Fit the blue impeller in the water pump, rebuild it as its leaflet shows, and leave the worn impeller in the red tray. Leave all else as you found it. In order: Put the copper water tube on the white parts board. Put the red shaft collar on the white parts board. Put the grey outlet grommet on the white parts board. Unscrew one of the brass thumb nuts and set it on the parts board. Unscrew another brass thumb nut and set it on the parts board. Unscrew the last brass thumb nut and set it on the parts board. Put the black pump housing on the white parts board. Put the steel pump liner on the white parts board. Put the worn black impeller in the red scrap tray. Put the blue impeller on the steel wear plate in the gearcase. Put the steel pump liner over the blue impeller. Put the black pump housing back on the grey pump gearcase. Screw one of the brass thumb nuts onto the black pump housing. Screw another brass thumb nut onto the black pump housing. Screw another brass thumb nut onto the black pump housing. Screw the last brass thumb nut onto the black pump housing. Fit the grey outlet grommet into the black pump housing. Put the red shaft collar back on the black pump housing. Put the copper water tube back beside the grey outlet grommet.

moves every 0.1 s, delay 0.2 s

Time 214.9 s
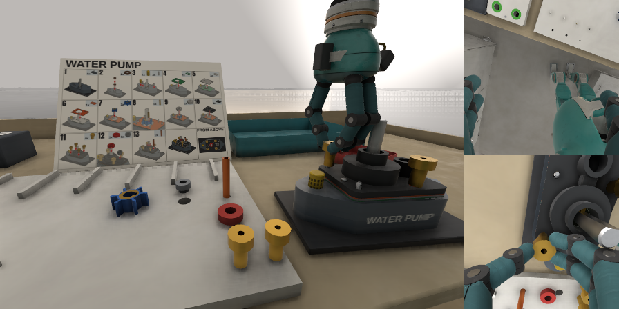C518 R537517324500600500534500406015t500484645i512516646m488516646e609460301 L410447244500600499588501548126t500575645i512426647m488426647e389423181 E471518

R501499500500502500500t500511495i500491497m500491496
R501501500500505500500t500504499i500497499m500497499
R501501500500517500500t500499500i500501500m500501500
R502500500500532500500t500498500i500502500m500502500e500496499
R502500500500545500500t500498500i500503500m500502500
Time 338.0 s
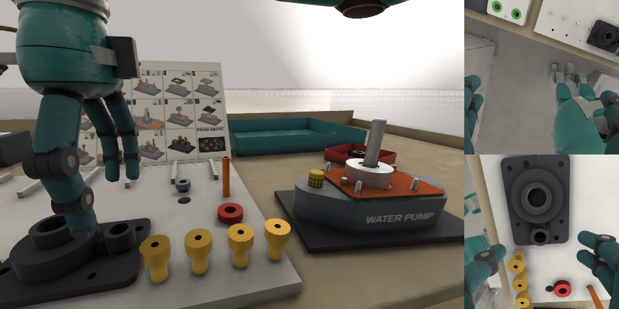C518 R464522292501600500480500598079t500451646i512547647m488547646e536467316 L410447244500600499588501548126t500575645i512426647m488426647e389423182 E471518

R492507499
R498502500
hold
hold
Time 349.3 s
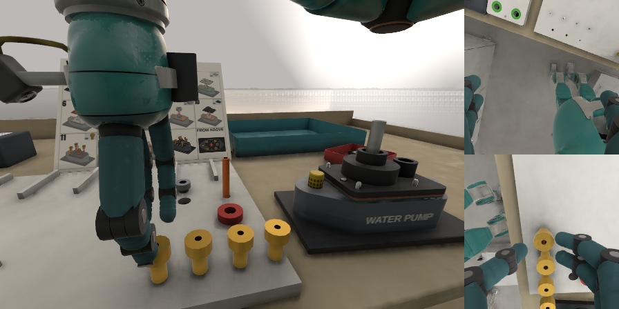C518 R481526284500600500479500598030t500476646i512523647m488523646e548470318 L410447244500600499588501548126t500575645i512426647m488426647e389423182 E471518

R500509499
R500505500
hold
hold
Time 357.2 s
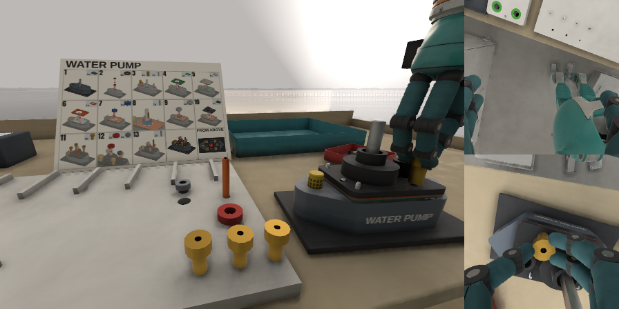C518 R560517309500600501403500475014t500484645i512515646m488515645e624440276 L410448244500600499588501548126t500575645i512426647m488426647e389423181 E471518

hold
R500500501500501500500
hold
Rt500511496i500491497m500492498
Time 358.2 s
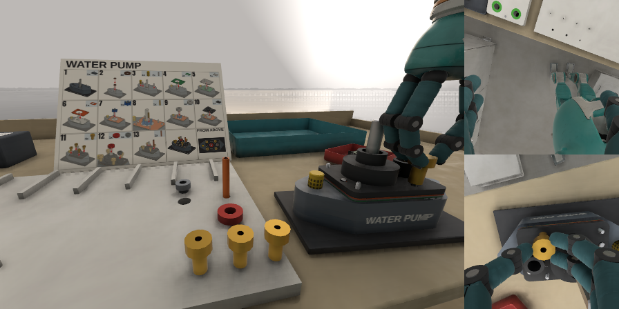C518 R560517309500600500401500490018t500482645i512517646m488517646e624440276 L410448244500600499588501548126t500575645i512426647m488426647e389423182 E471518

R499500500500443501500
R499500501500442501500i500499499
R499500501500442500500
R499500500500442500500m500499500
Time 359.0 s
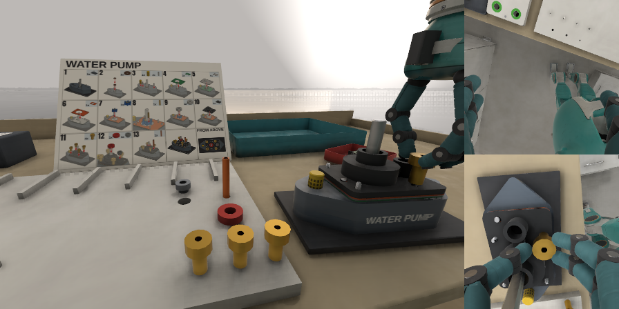C518 R559517309500600500519500402021t500481645i512519646m488518646e624441277 L410448244500600499588501548126t500575645i512426647m488426647e389423181 E471518

hold
hold
R500499501500502500500t500503500i500501501m500502501
Rt500505498i500497499m500498500
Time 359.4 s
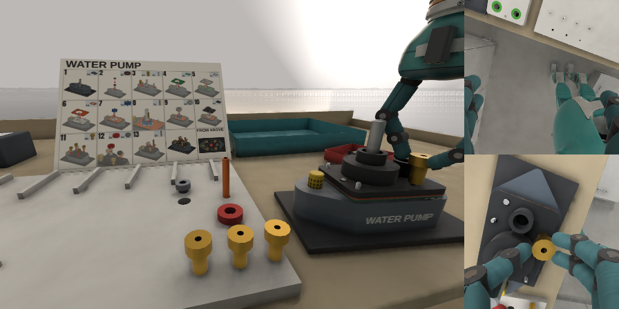C518 R559517309500600500548500412021t500481645i512519646m488518645e624441277 L410448244500600499588501548126t500575645i512426647m488426647e389423181 E471518

R500500500499503500500t500511496i500492497m500493498
R500500500499506500500t500515493i500487495m500488496
R501500500500516500500i500488496
R501500500501529500500t500514494m500489496
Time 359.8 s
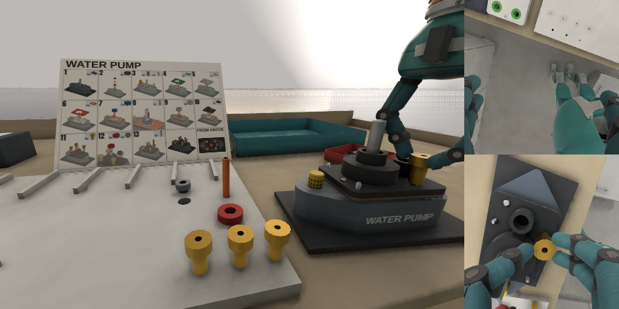C518 R559517309500600500544500410017t500484644i512518646m488518646e624442277 L410448244500600499588501548126t500575645i512426647m488426647e389423181 E471518

R501499500501543500500
R501499500500553499500
R501500499500557499500
R501500499500559500500
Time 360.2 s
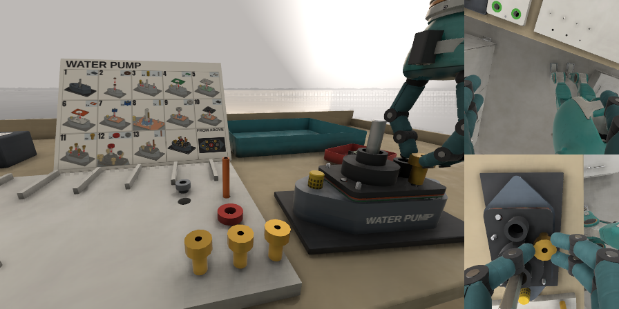C518 R559517309500600500504500400016t500484644i512518646m488517645e624441276 L410448244500600499588501548126t500575645i512426647m488426647e389423181 E471518

R500499499501558500500
R500499499500558499500
R500500499500558499500
R500500499501554500500
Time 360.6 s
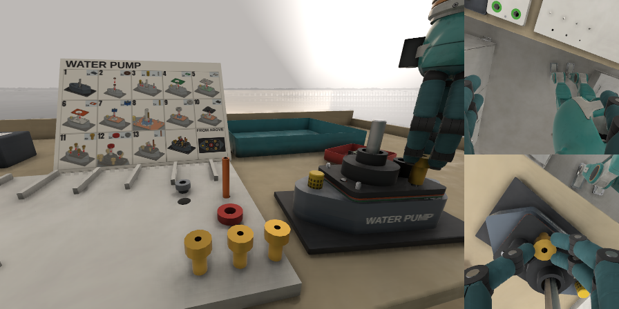C518 R560517309500600500419500442016t500484644i512518646m488517645e624440276 L410447244500600499588501548126t500575645i512426647m488426647e389423181 E471518

R499499500501534500500e501502500
R499499500500512500500
hold
hold
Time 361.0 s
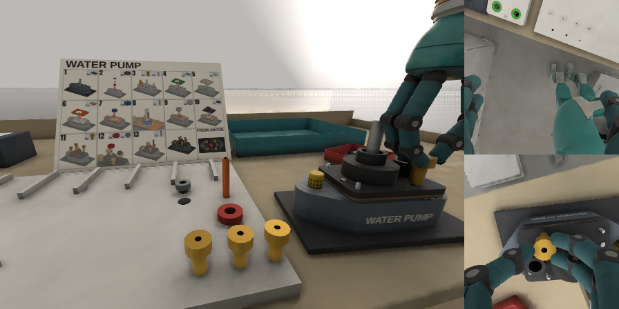C518 R560517309500600500400500500016t500484644i512517646m488517645e624439275 L410448244500600499588501548126t500575645i512426647m488426647e389423181 E471518

R499500501500499500500t500511496i500492498m500493498
R499500501500496500500t500504498i500497499m500498499
R500499501500483500500t500499500i500501500m500501500
R500500501500468500500t500499500i500501500m500502500
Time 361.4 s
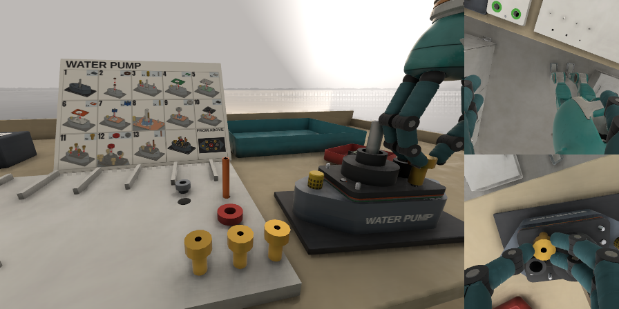C518 R560517309500600500400500499017t500483645i512518646m488516645e624440276 L410448244500600499588501548126t500575645i512426647m488426647e389423181 E471518

R500500501500455500500
R499500501499446500500m500501500
R499500500499443501500
R499500500500442501500
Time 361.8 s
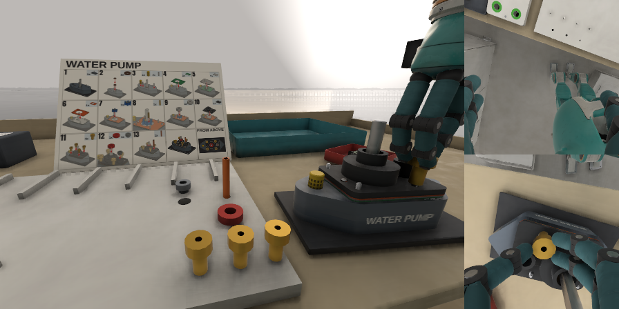C518 R560517309500600500421500439020t500482645i512519646m488519645e625441276 L410448244500600499588501548126t500575645i512426647m488426647e389423181 E471518

R500500500500442500500m500499500
R499500500500442500500
R499500500499441501500i500499500
R499500500499445501500m500498500
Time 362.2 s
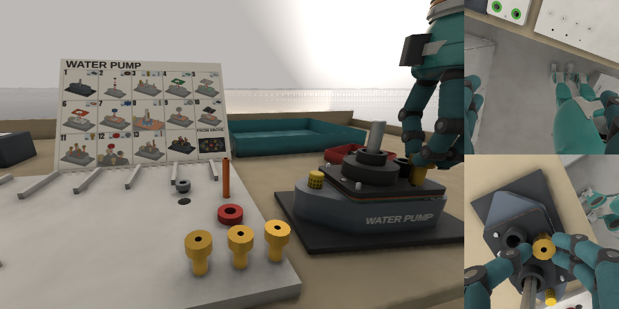C518 R559517309500600500485500401020t500482645i512519646m488519645e625441277 L410448244500600499588501548126t500575645i512426647m488426647e389423181 E471518

R500500500500466500500m500499500
hold
hold
hold
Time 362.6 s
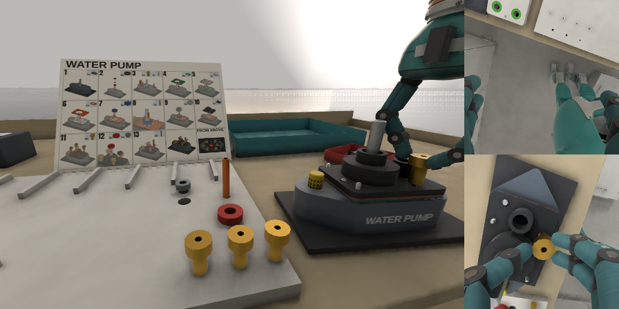C518 R559517309500600500548500412020t500482645i512519646m488518646e625442277 L410448244500600499588501548126t500575645i512426647m488426647e389423181 E471518

R500500501500501500500t500499501i500501501m500501501
R500501501500502500500t500505498i500496499m500496499
R500501500500503500500t500512495i500491497m500491497
R500500500500505500500t500513495i500490497m500490497
R500500500500516500500t500509497i500493498m500492498
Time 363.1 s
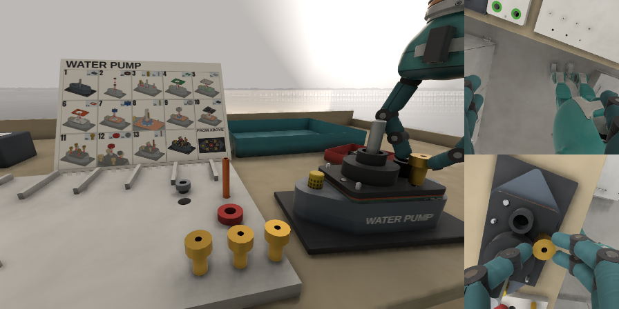C518 R559517309500600500546500411018t500483644i512518646m488518646e625442277 L410448244500600499588501548126t500575645i512426647m488426647e389423181 E471518

R501500500501529500500
R501500500501542500500
R501500500500553499500
R501500500500558499500
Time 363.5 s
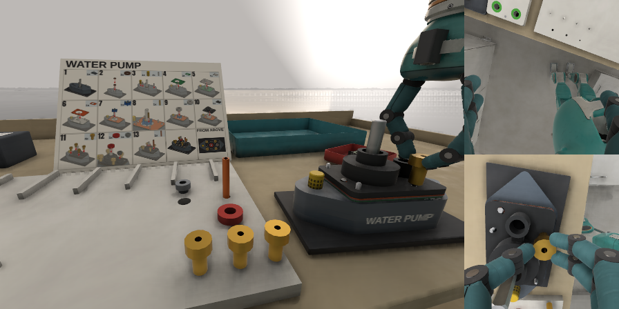C518 R559517309500600500515500401016t500484644i512516646m488517646e624441276 L410448244500600499588501548126t500575645i512426647m488426647e389423181 E471518

R501500500500558500500t500511496i500493497m500492497
R501500499501558500500t500512495i500491497m500490497
R500500499501558499500t500514494i500490496m500489496
R500500499500559499500
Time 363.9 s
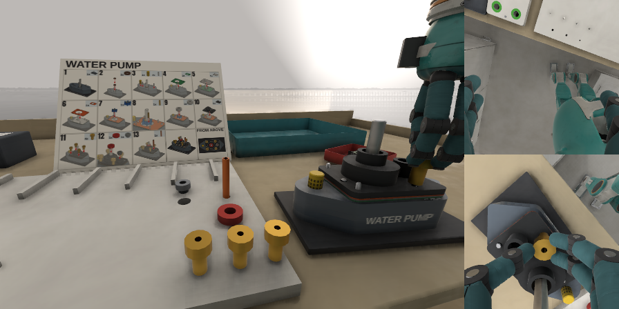C518 R560517309500600500434500425015t500484644i512516646m488517646e624440276 L410448244500600499588501548126t500575645i512426647m488426647e389423181 E471518

R500500500500554500500
R500500500500534500500
hold
R500500501500502500500t500511496i500492498m500492498
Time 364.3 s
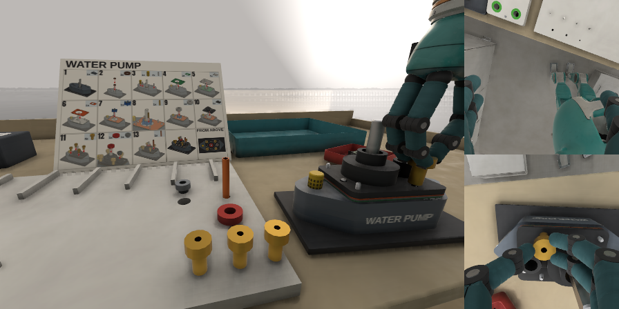C518 R560517309500600500400500490015t500484644i512516645m488516645e624439276 L410448244500600499588501548126t500575645i512426647m488426647e389423181 E471518

Rt500509496i500494498m500494498
Rt500507498i500496499m500495499
R499500500500499500500t500502499i500498499m500498499
R499500500500495500500t500499500i500501500m500501500
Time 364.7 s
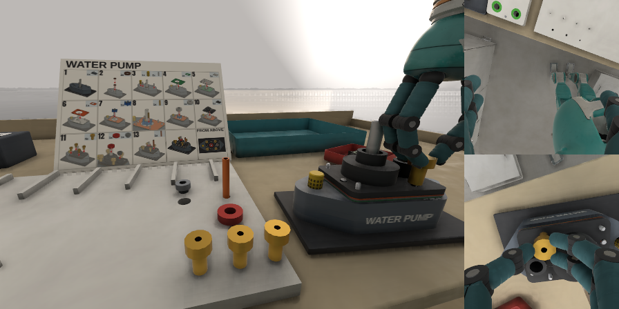C518 R560517309500600500400500501015t500484644i512516646m488517646e624439276 L410448244500600499588501548126t500575645i512426647m488426647e389423181 E471518

R500500501500483500500t500499500i500502500m500502500
R500500501500469500500
R500500501500455500500
R500500501500446501500
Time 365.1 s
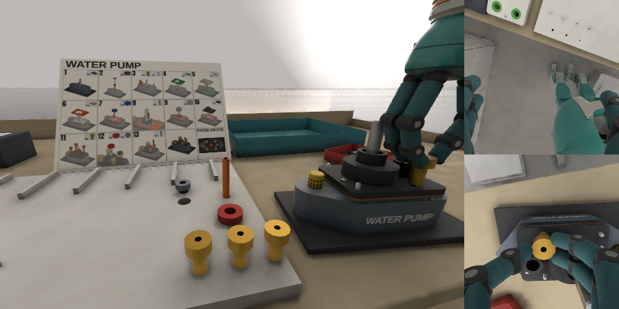C518 R560517309500600500403500475020t500481645i512519646m488518646e624440276 L410448244500600499588501548126t500575645i512426647m488426647e389423181 E471518

R499500500499443501500
R499500500500442500500i500498499
R499500501500442500500m500499499
R499500500500442500500
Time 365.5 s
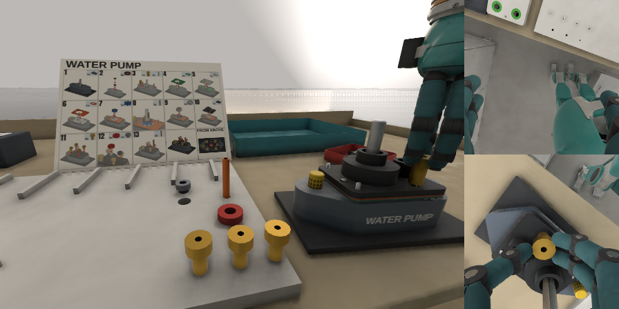C518 R560517309500600500455500411020t500481645i512519646m488519646e624440276 L410448244500600499588501548126t500575645i512426647m488426647e389423181 E471518

R499500500500442501500
R499500500499446501500i500498500
R500500500499466500500m500499500
R500500500500488500500
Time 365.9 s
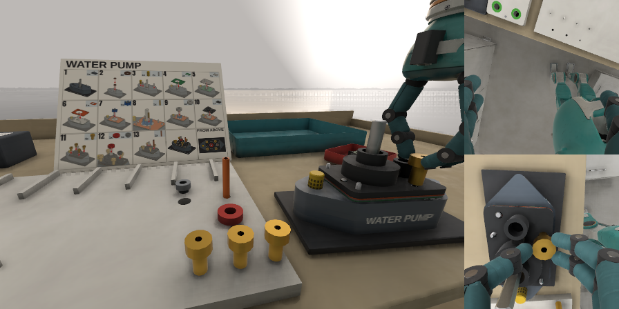C518 R559517309500600500538500407020t500482645i512519646m488518645e624441277 L410448244500600499588501548126t500575645i512426647m488426647e389423181 E471518

Rt500500499
hold
Rt500502501i500501501m500503502
Rt500504499i500497499m500499500
R500500500500502500500t500508498i500494499m500495499
